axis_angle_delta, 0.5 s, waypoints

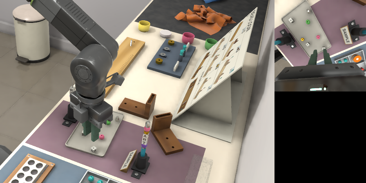R 619 -110 880, 2 5 -100, 89 -45 -1, 20. Camera 849 -772 1571, -14 78 -61, 96 26 11

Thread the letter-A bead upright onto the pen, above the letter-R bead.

position: 1.2 -0.8 -2.1; rotation: -0.65 0.23 -0.73 4.3
